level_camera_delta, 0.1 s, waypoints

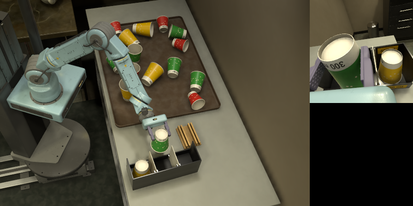R 65 1290 734, 32 7 -95, -95 0 -32, 60. Base. Camera 2335, 4 82 58, 100 -5 0

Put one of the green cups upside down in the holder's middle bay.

R511508465500500499499 B500499500
